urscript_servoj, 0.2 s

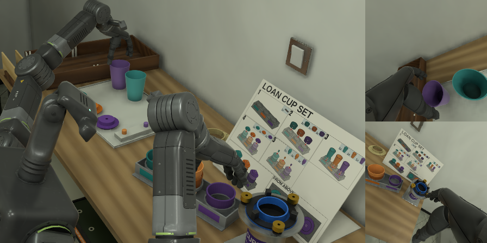R joints 168 60 -81 98 -74 115 -137, 395 -311 1123, 0 0 -100, 100 0 0, 96, tips 15 -12 123, 21 106 124, 4 106 125, -13 107 122, -28 104 102. L joints 140 59 -90 43 77 -82 5, 621 626 968, 0 0 -100, -91 -41 0, 91, tips 15 7 124, 23 -99 126, 6 -100 125, -10 -40 66, -21 -39 60. Torso joints 80. Base. Camera -106 -975 1759, 46 72 -51, 86 -50 8
servoj([2.9401, 1.0473, -1.4067, 1.7178, -1.2941, 2.0142, -2.3921]) # right
rq_move(0) # right
set_thumb([0.015, -0.012, 0.123]) # right
set_index([0.021, 0.106, 0.124]) # right
set_middle([0.004, 0.106, 0.125]) # right
set_ring([-0.013, 0.107, 0.122]) # right
set_little([-0.028, 0.104, 0.102]) # right
servoj([2.4463, 1.0247, -1.5676, 0.7440, 1.3463, -1.4285, 0.0876]) # left
rq_move(12) # left
set_thumb([0.015, 0.007, 0.124]) # left
set_index([0.023, -0.099, 0.126]) # left
set_middle([0.006, -0.100, 0.125]) # left
set_ring([-0.010, -0.040, 0.066]) # left
set_little([-0.021, -0.039, 0.060]) # left
set_torso([0.080])
set_base([0.000, 0.000, 0.0000])

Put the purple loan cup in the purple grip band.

servoj([2.9376, 1.0496, -1.4076, 1.7211, -1.2942, 2.0123, -2.3914]) # right
servoj([2.4313, 1.0706, -1.6227, 0.8203, 1.3820, -1.3834, 0.1300]) # left
rq_move(11) # left
set_base([0.000, 0.000, 0.0001])
